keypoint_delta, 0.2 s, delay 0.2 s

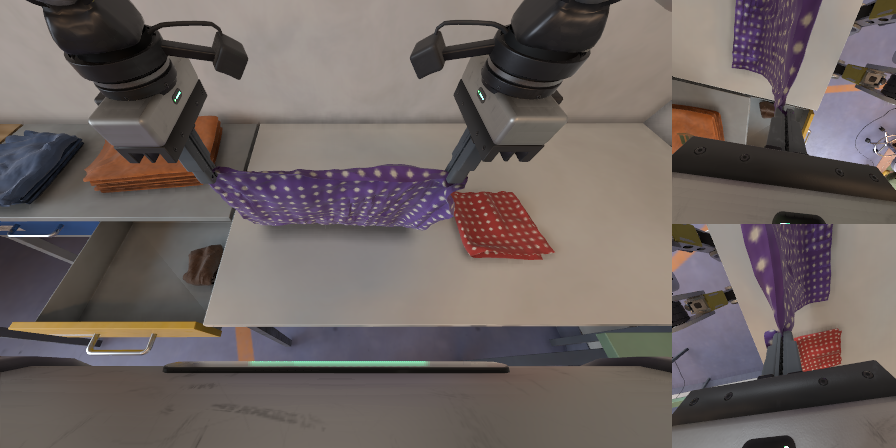R 165 228 231, -1 100 5, -1 -5 100, 2. L -177 228 230, 0 100 5, 0 5 -100, 2. Base. Head 0 57. Camera 1325, 0 84 54, 100 0 0

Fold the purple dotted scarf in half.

R497512492500500504501501495 L496513500500499505500500496 B500500500
